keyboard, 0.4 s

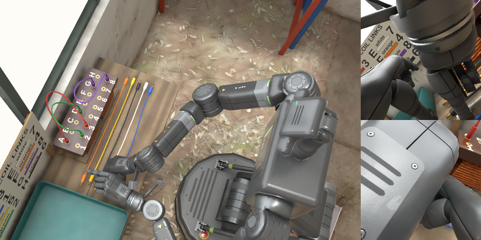R -87 1483 292, -13 93 -35, -94 0 35, 5, tips 15 33 125, 15 61 126, 7 43 74, -10 41 66, -21 39 59. L -130 1410 279, -71 67 20, 53 71 -47, 71, tips 15 12 123, 15 -104 124, 7 -44 75, -10 -40 66, -21 -39 60. Base. Camera 1509, 10 94 34, 99 -10 0

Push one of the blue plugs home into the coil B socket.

R> f4 L> f34 w1 x1
